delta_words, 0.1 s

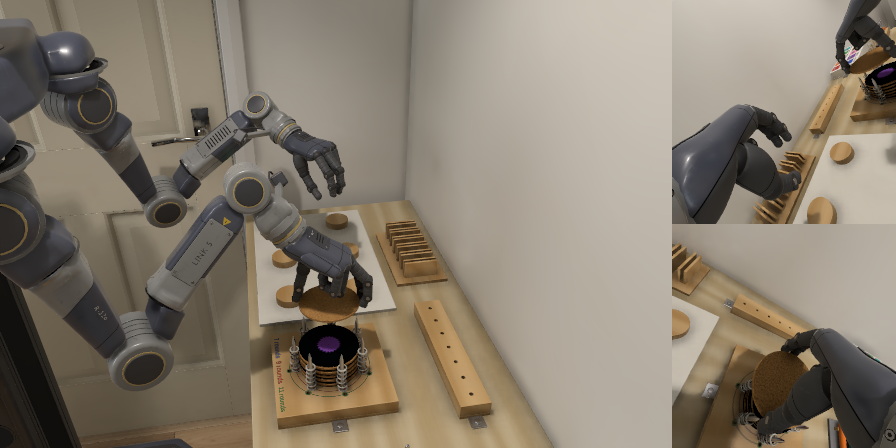R -24 563 729, 0 100 1, 100 0 -7, 93, tips 15 -8 124, 24 98 125, 6 102 125, -10 42 59, -22 40 54. L -34 522 1028, 35 88 -31, -67 47 58, 40, tips 15 -19 124, 24 -75 125, 6 -75 125, -10 -40 66, -21 -39 59. Base. Camera 704, -1 50 86, 100 3 0

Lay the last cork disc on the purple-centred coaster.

R left 2 down 13 near 20 tipaway 0 close 15t500509502i500496501m500497501r500499501l501500501 L right 2 down 6 away 11 tipaway 4 ccw 4 tipleft 7 open 4t500503500i500499500m500499500r500500500l500500500 B500500500
